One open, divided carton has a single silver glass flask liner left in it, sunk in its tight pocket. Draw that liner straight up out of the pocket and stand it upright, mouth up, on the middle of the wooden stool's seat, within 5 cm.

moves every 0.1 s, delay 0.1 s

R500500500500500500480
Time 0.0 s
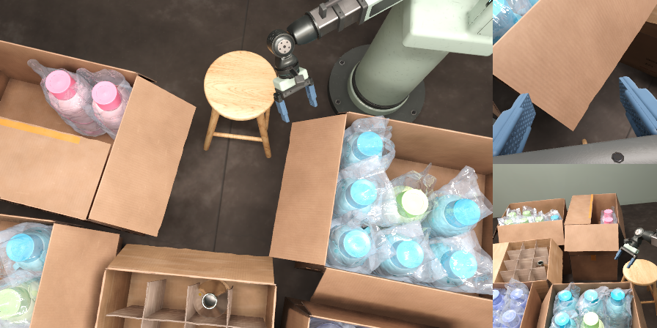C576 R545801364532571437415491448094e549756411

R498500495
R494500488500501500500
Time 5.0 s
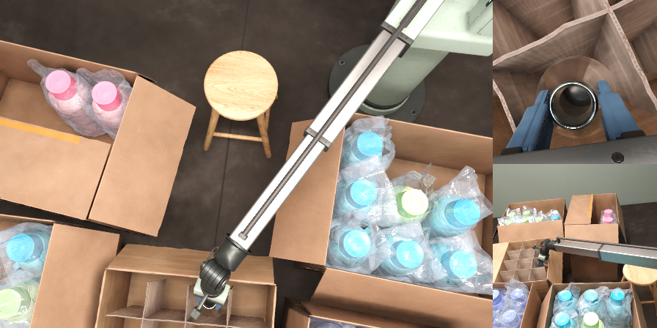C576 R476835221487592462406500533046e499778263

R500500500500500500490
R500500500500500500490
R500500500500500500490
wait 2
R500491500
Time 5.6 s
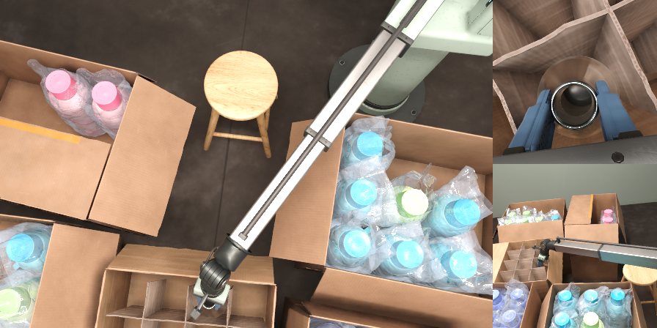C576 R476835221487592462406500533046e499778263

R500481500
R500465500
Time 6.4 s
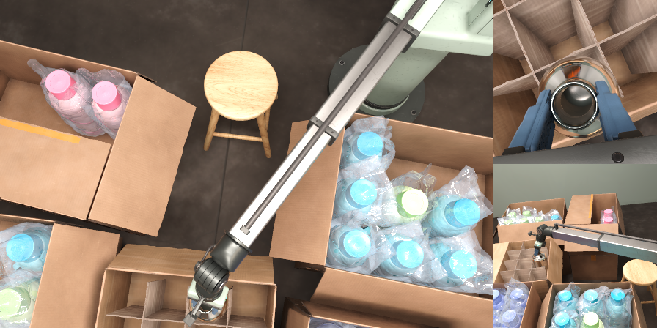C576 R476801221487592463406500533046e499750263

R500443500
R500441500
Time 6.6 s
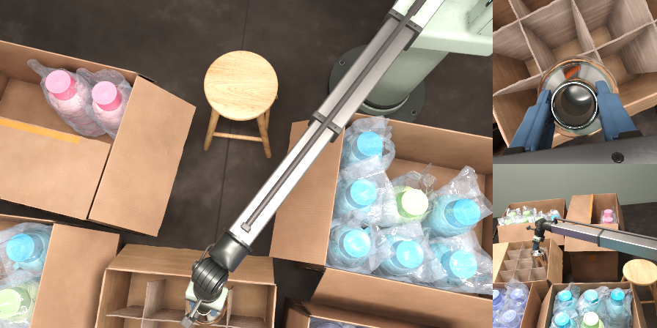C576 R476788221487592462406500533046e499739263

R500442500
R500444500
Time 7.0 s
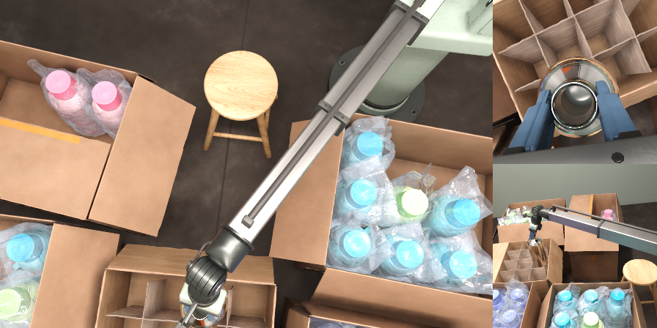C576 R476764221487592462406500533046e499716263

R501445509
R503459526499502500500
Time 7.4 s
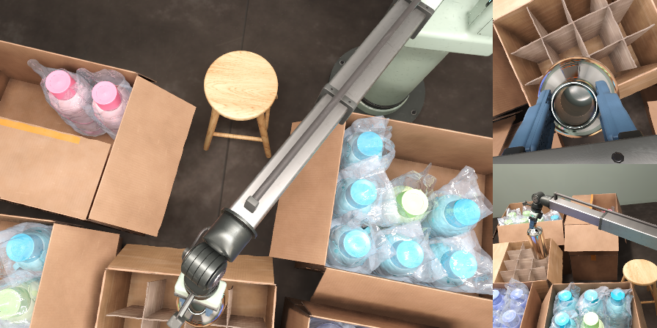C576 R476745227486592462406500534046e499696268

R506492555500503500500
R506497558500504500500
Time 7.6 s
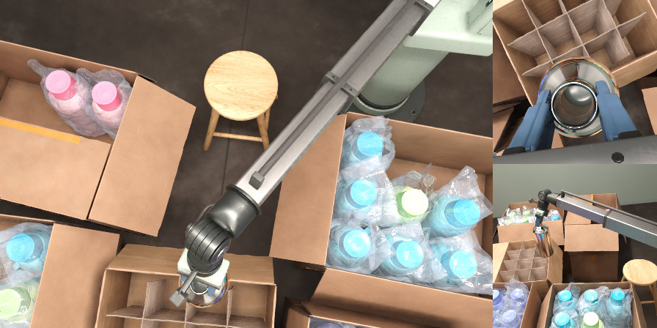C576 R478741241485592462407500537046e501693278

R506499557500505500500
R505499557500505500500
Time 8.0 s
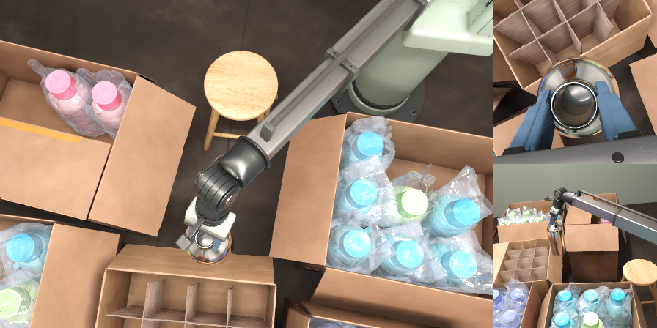C576 R480741262483591463409500542046e506693302

R507499556500506500500
R506498557500506500500
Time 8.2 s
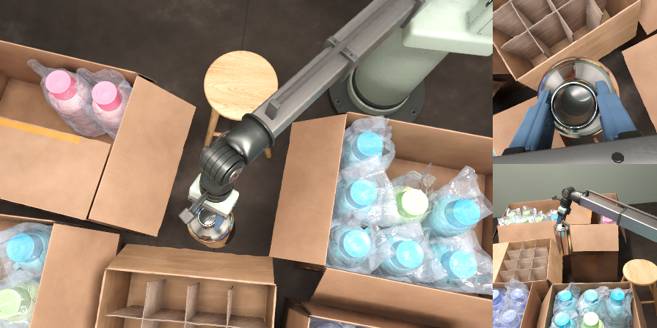C576 R481741277481591464412500547046e508694313

R506498558501506500500
R506499555501506500500
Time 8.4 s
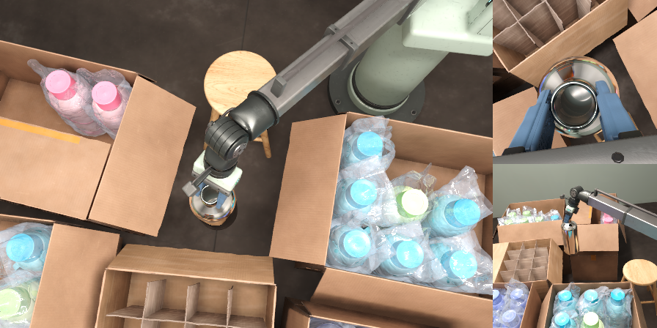C576 R482741290480591465414500551046e511694325

R505500556500506500500
R506501555500506500500
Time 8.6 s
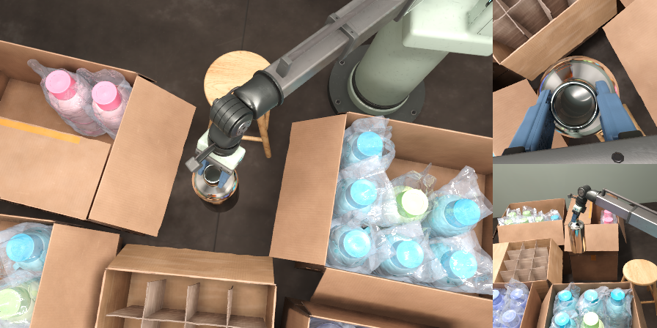C576 R483741302478592467416500555046e513694335

R506502557500506500500
R506504555500506500500
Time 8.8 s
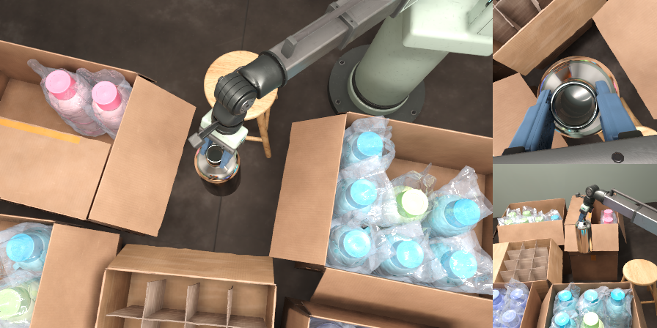C576 R485742315477592468419500559046e516694347

R506506555500506500500
R506509554500506500500
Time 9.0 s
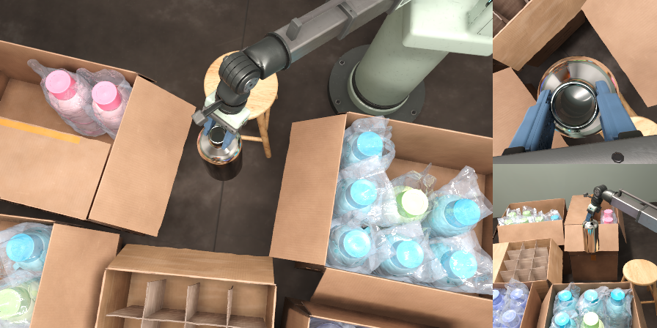C576 R486743327475592469422500562046e518696358

R506511555500506500500
R506514555500506500500
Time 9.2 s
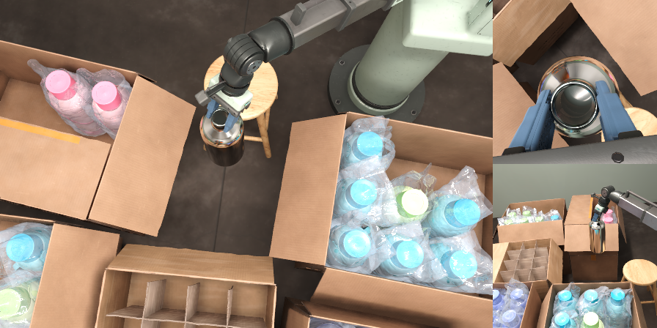C576 R487745339474592470425500566046e521698368

R506516554500506500500
R506519552500505500500
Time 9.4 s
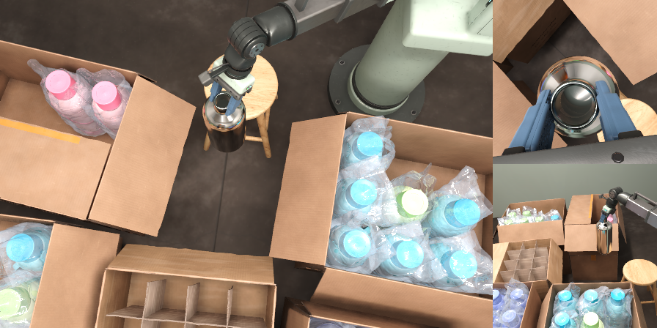C576 R488749351472591471428500569046e523701379

R506521552501505500500
R506522551501504500500
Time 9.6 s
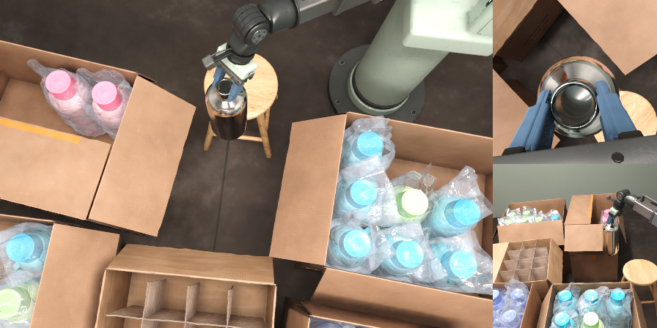C576 R489754362471591472430500572046e526705389

R506522550500504500500
R506524551500504500500
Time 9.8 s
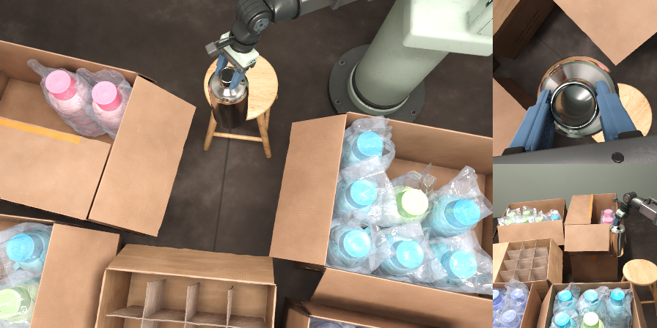C576 R490757371470592473432500573046e528709398

R506524549501504500500
R505522547501503500500
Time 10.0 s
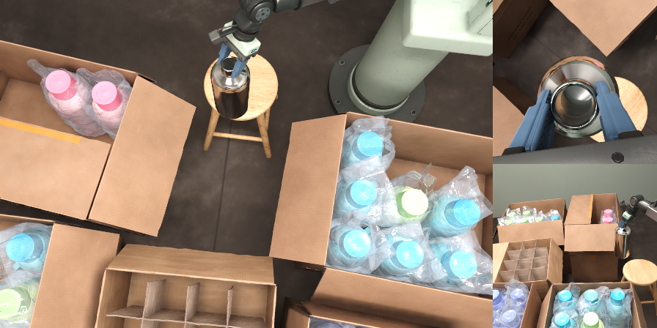C576 R491764384469591474435500576046e531714408

R505519541500502500500
R504513529
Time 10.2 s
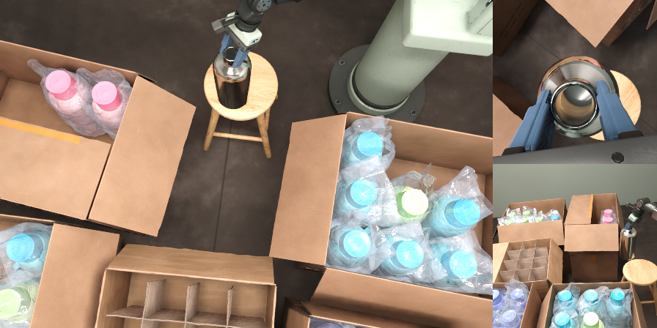C576 R492769394468591474436500577046e533719416

R503508519500501499500
R501503509
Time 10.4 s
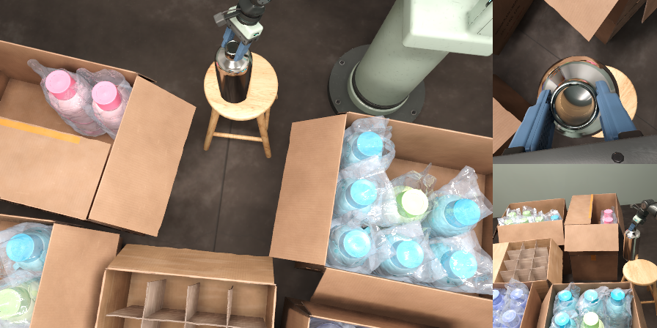C576 R493772400469591474437500578046e534722422

hold
R500499500
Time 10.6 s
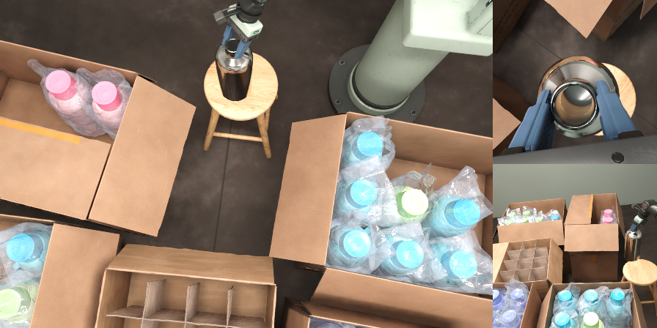C576 R493773401469592475437500578046e534723424

hold
R500499502
R502504507
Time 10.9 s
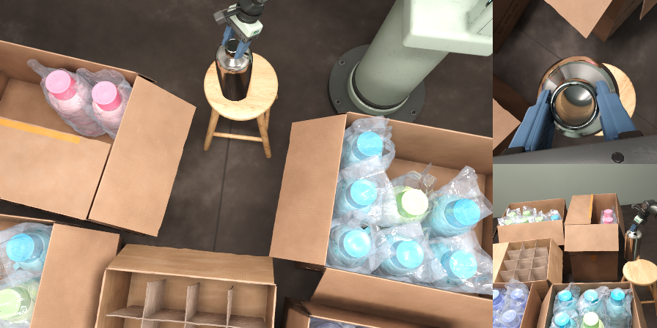C576 R493773401469592475437500578046e534723424

R504510513
R506519522
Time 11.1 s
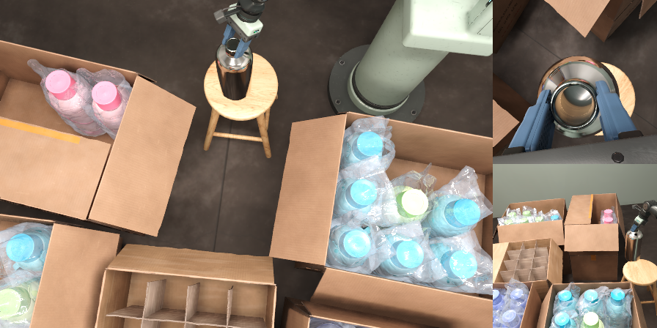C576 R493774403469592474437500578046e534724425

R508526529
R509533532
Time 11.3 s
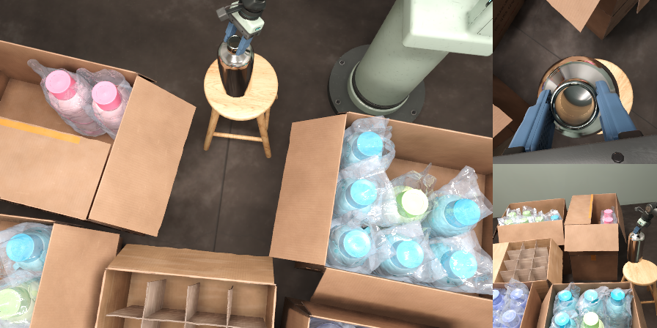C576 R494780409469591474437500578046e536727429

R509538532
R507540525
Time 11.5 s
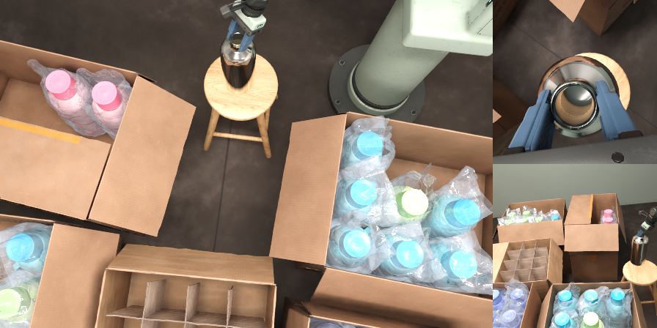C576 R496788416468591474437500578046e538733435

R504536515
R502527507
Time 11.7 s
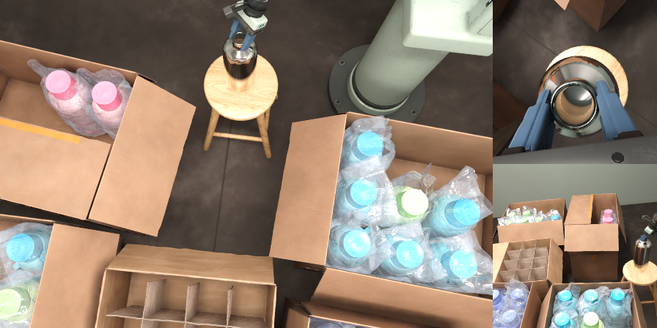C576 R497796420468591474437500578046e540741440

R501518503
R500512500
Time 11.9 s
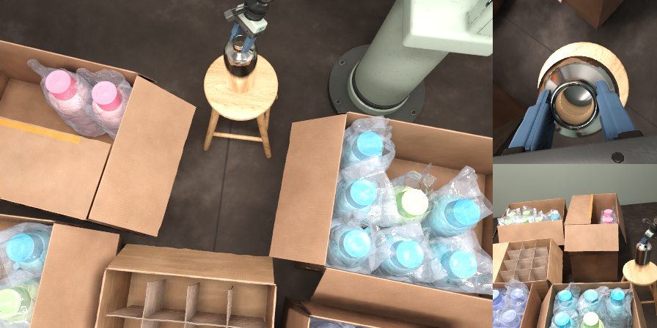C576 R498802421469591474437500578046e540747441

R500508500
R501504500
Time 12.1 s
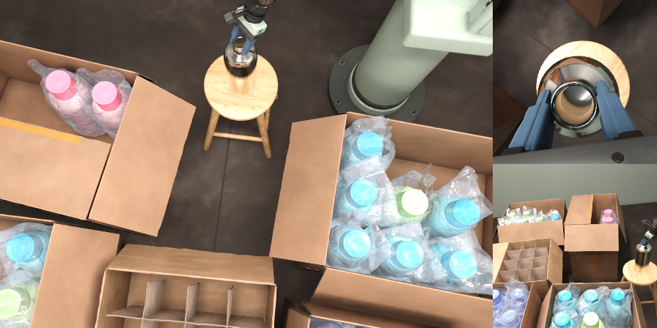C576 R497804421469592475437500578046e540749441

hold
hold
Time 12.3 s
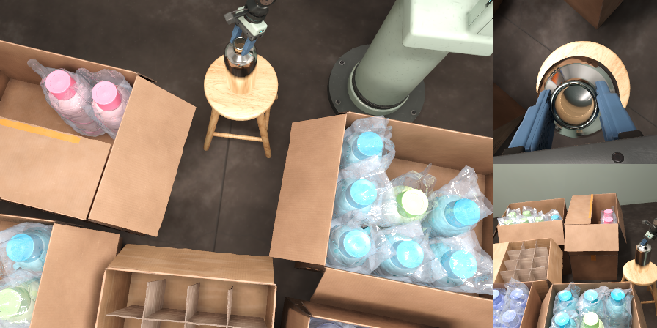C576 R498805421468591474437500578046e540749441

hold
R500504500501500500516
hold
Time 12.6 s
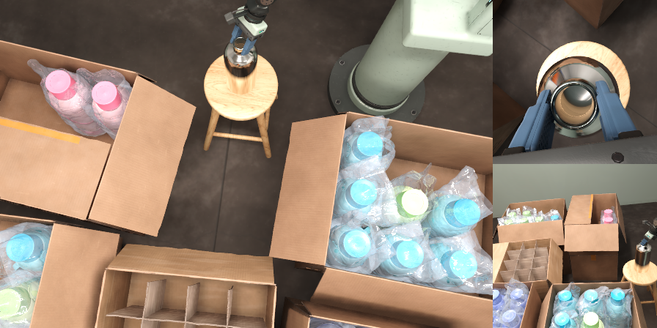C576 R498805421468591474437500578046e540749441

hold
hold
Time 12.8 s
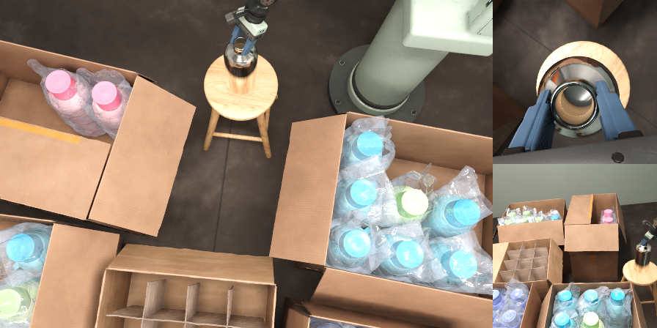C576 R498805421468591474437500578046e540750441

hold
R500503500500500499500
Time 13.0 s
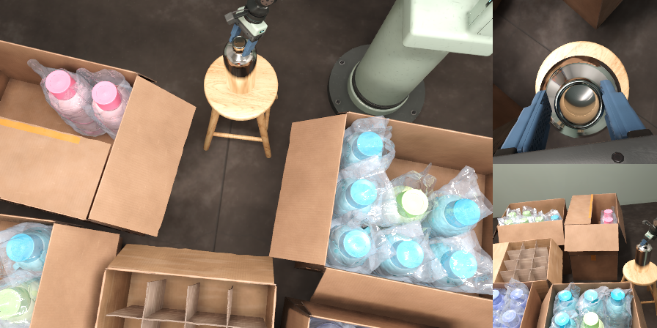C576 R498805421468591475437499578060e540750441

hold
hold
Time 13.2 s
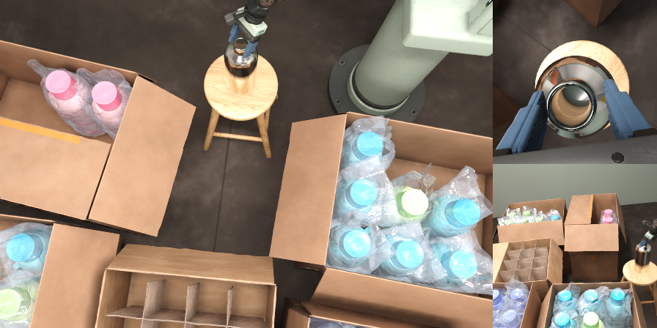C576 R498805421468592475437500578062e540750441

R500497500500500500512
R500491500
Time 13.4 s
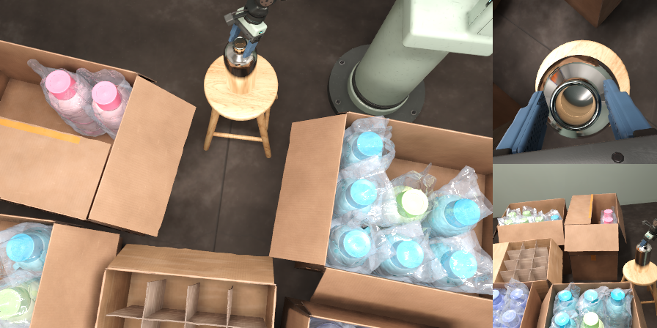C576 R498805421469592475437500578062e540750441

R500482500
R500473500
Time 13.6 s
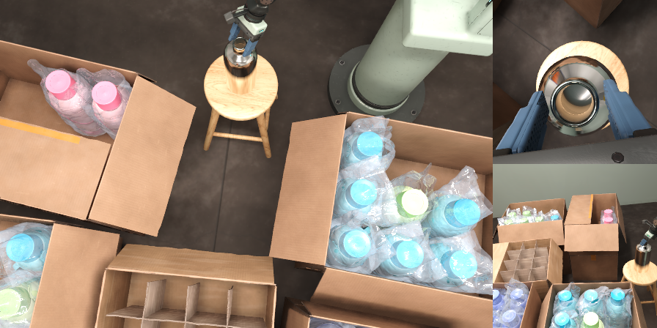C576 R497803421469592475437500578062e540749441

R500466500
R500460500
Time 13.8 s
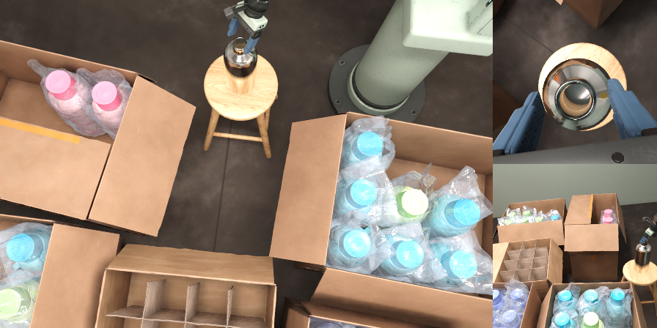C576 R497796421469592475437500578074e540744441

R500460500
R500463500
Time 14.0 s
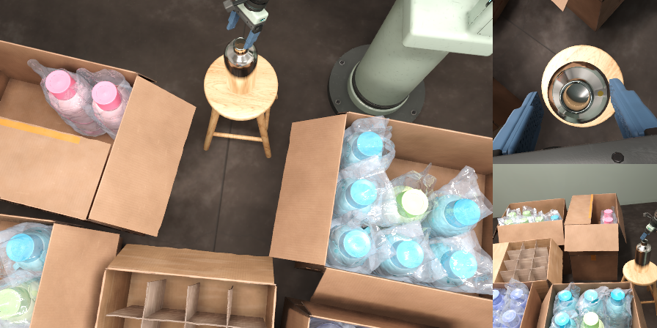C576 R498787422469592475437500578074e540737441

R500472499
R500480499
